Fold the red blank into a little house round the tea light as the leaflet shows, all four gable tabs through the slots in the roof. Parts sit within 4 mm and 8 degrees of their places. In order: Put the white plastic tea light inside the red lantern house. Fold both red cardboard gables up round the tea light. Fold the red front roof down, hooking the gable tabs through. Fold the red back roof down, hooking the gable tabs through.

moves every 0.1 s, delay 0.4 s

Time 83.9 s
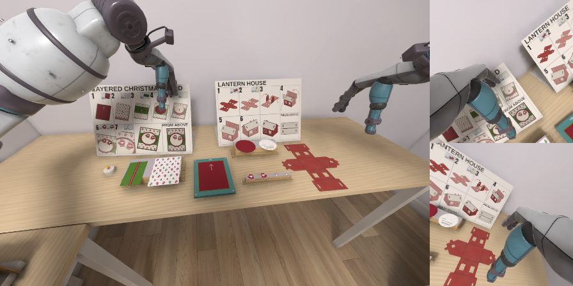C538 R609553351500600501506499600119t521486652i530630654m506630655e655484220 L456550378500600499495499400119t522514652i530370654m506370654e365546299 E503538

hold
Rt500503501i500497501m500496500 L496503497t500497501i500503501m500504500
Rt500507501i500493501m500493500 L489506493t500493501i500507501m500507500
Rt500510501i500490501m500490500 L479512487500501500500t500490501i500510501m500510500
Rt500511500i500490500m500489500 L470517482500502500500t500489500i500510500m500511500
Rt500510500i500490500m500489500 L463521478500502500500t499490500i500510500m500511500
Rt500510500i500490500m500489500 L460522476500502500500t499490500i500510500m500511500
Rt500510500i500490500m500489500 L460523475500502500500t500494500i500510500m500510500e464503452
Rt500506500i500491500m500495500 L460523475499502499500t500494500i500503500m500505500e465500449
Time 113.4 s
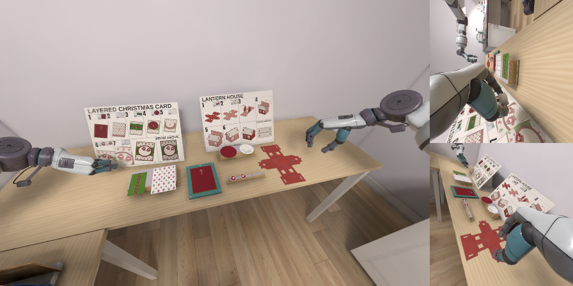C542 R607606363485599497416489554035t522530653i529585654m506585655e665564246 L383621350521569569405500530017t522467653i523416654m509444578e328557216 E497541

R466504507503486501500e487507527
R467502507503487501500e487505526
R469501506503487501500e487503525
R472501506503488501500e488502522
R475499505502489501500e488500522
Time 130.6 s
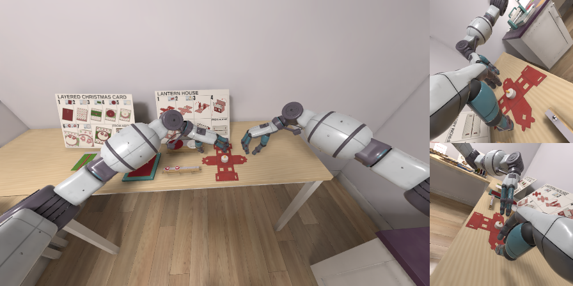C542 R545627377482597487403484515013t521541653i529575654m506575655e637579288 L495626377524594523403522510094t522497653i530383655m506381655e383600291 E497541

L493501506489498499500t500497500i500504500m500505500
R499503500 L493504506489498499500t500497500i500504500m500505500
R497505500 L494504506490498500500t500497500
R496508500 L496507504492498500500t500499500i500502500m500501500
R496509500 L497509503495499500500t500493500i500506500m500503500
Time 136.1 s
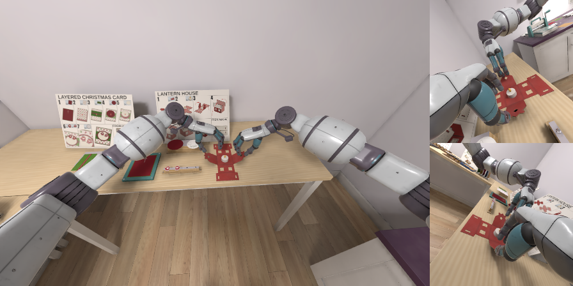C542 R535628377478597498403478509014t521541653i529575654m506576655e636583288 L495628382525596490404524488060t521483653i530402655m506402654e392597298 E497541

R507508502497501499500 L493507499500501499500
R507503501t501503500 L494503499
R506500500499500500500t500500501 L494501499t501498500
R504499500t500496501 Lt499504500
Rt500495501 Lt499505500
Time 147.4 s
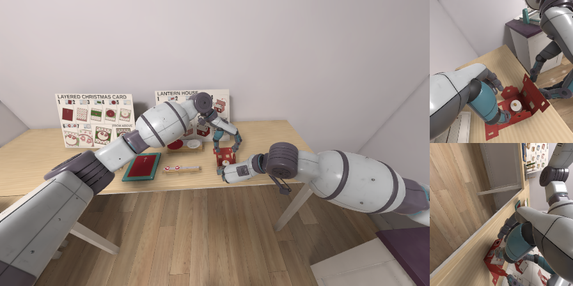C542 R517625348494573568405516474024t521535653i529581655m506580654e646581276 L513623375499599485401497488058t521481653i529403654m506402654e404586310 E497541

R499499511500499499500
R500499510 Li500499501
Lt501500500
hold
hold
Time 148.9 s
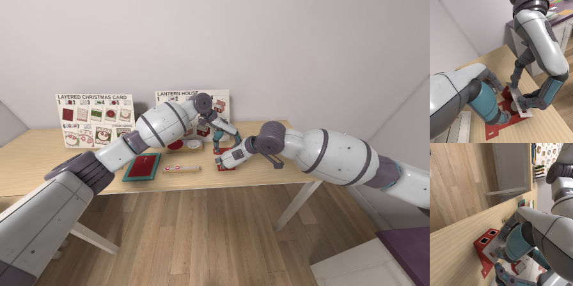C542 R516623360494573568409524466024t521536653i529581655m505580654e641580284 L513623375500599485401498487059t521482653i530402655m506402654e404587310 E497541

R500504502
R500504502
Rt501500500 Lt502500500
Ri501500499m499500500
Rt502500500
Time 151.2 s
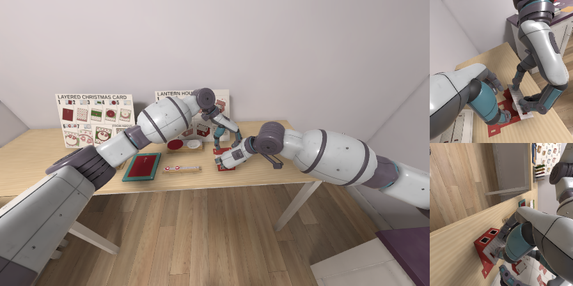C542 R516624361494573568409524467024t522535653i530580655m505580654e640580284 L512618377494598483402491481053t522479653i529406655m506405654e406582313 E497541

L499502513500481502500t500490500i500506500m500505500
L500504511500482502500t500497500i500505500m500505500
L500504511499482502500t500497500m500503500
L499505510499482503500t500500499m500501500
L499505510499482503500t500499500i500501500m500501500
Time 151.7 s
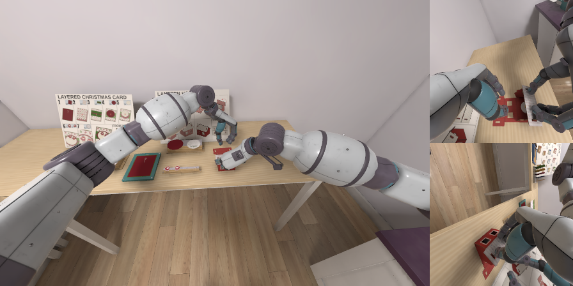C542 R516624360494573568409524467024t522535653i530580655m505580654e641580283 L512618385497598479414487451021t521463653i529422655m506421655e405579313 E497541

L500506510500482502500
L500505510500481502500t500499500i500501500
L499505510499481503500m500501500
L499504510499482503500t500498500e505496504
L500505511499482502500e506496504
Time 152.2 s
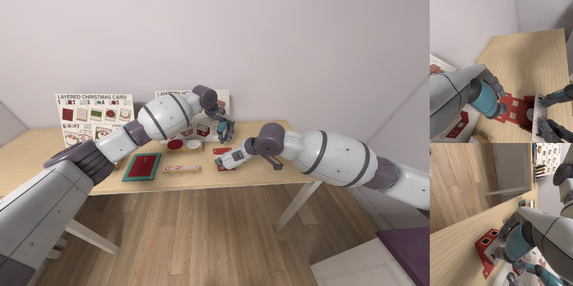C542 R516624360494573568409524467024t522535653i530580655m505580654e641580283 L511620390500597476435482427016t521461653i529425655m506424655e406579314 E497541

L500505510500482503500i500499500
L500505510500482503500
L499507510499482503500
L499511510499481502500
L499519509499482502500
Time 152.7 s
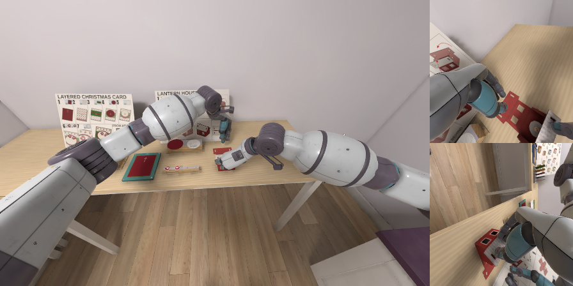C542 R516624360494573568409524467024t522535653i530580655m505580654e641580283 L511623395504597475463478410014t522459653i529425655m506425655e409578315 E497541

L499527507499483503500
L499529506499485503500e511508500
L500524504500488502500
L500513503500493501500
hold
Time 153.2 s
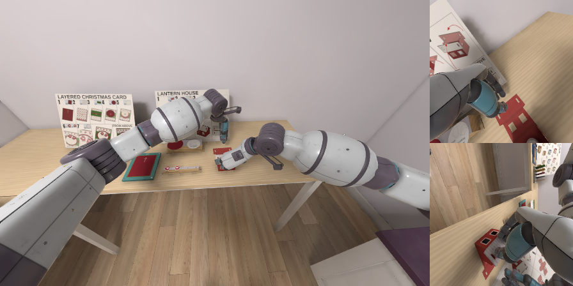C542 R516624360494573568409524467024t522535653i530580655m505580654e641580283 L511630400508596474495474403014t522459653i529424655m506425655e415581316 E497541

hold
hold
hold
hold
hold
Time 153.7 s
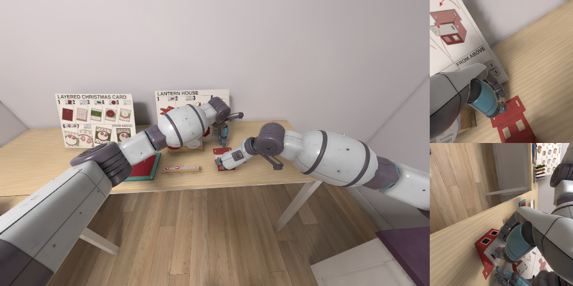C542 R516624360494573568409524467024t522535653i530580655m505580654e641580283 L511637401509596474506474404014t522459653i529424655m506425655e418583316 E497541

L499504497501499500500
L499507495
L499509496500499500500
L500507498
L500505499
hold
L500501500
Li501500500
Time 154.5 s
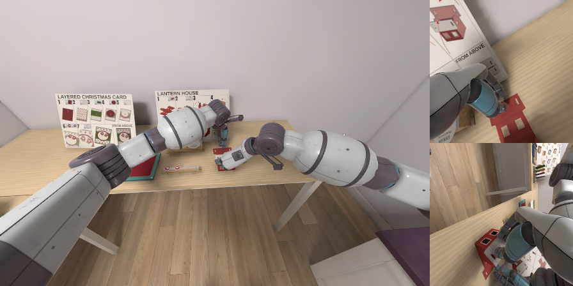C542 R516624360494573568409524467024t522535653i530580655m505580654e641580283 L510639400509596475508475404014t522459653i529424655m506425655e417585315 E497541

Lm500499500
L500501497
L500501494
L501500492
L501500491
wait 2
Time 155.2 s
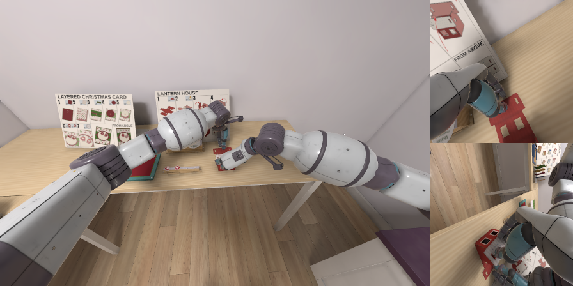C542 R516624360494573568409524467024t522535653i530580655m505580654e641580283 L510640399509596475508475404014t522459653i530425655m506425654e416585315 E497541

hold
L500501497m500502500
Ri499500499 L501501495
hold
R501501501i499500500 Li499501500m500504499
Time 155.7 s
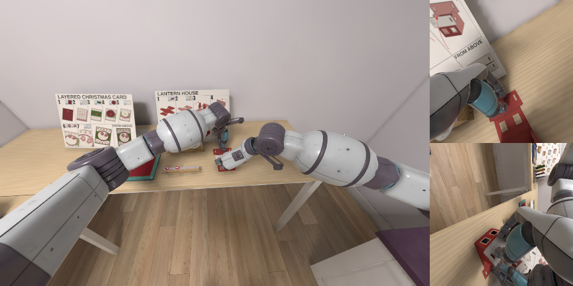C542 R516624360494573568409524466024t522535653i530580655m505580654e641580283 L511640397509597475508475404015t522459653i530425655m506423655e415586314 E497541

Rm501500500 Lm500505499
hold
Lm500506498
L500501498
L500499498m501506498
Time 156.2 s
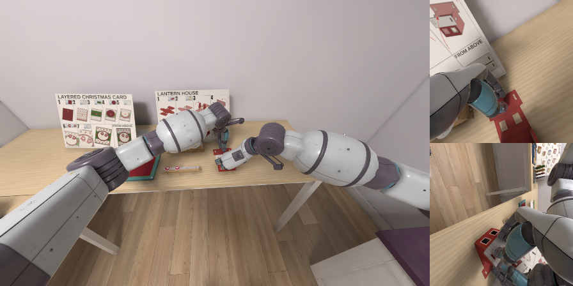C542 R516624360494573568409524466024t521535653i529580654m506580654e641580283 L511640396509597476508475403015t522459653i529425655m505422656e415586314 E497541

Ri501501500 L500495498m501507498
L501492498m501507497
L501489498499500500500m500508497e499492503
Ri500501501 L501486498m500508496
L501483496498500500500m501509496
L500483494497500500500i501499500
L501482491496500500500m501509496
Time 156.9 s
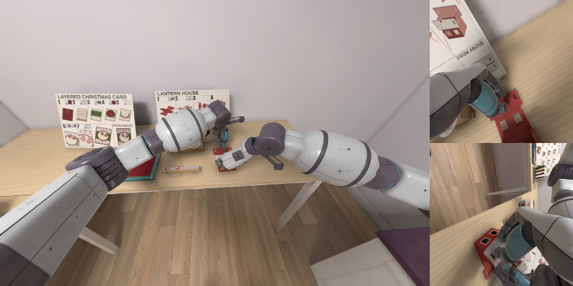C542 R516624360494573568409523466024t522535653i530580654m506580654e641580283 L511637395509597475508475404015t522459653i529425655m506422656e414584315 E497541

L501481489495500499500i501498500
L502481487495500499500i500496501m500509496
L501482486496500500500
L502484484496500500500i500499500m500502499
Rm499500500 L501486482496500500500e496493501
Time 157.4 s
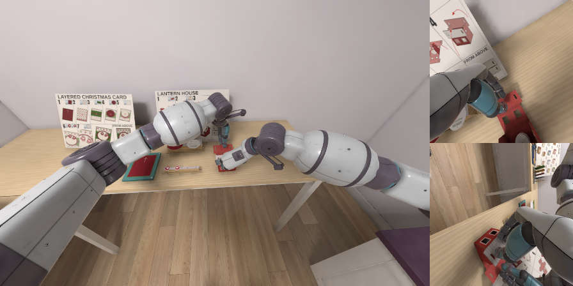C542 R516624360494573568409524466024t522535653i530580655m506580654e641580283 L511627392509595471507471405012t522459653i530428653m506425654e414581316 E497541

L501489481495500500500i500501500
L502490481496501500500m499499501
L503493481496501499500m499498501
L502495481496500500500m499497502
L501498482496500500500m500496502
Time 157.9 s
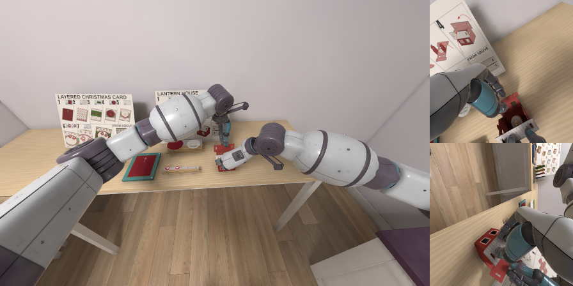C542 R516624360494573568409524466024t522535653i530580655m505580654e641580283 L512620383510593465507464407011t522459653i530424654m506431651e412578316 E497541

Ri499500499 L501500485497500500500m500496502
L501503488m500496501
L501505490m500497501
Ri501500500m501500500 L501505492
L501505493
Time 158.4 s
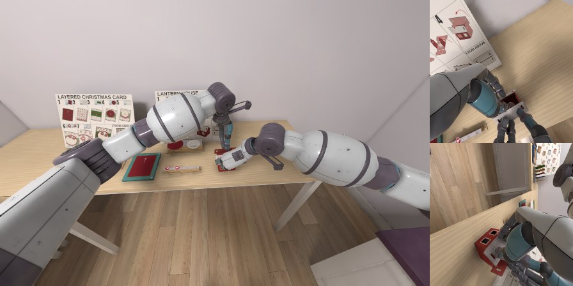C542 R516624360494573568409524466024t522535653i530580655m505580654e641580283 L513617373510591460506459409013t522459653i530425655m505427654e410579315 E497541

L501504495
L500505496
Rm500501501 L500505497m501500500
L500506498
L501506498e499500500
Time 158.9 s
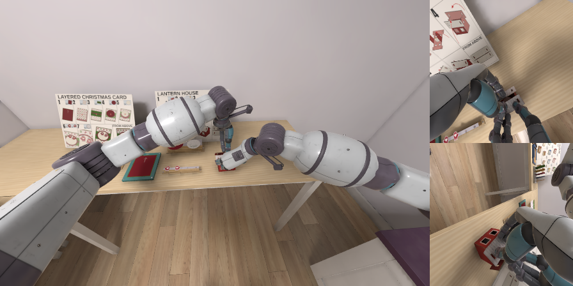C542 R516624360494573568409524466024t522535653i530580654m506580654e641580283 L513619369510591459506459409014t522459653i530425655m505424655e409582314 E497541

L501506499
hold
hold
Lm499497502
hold
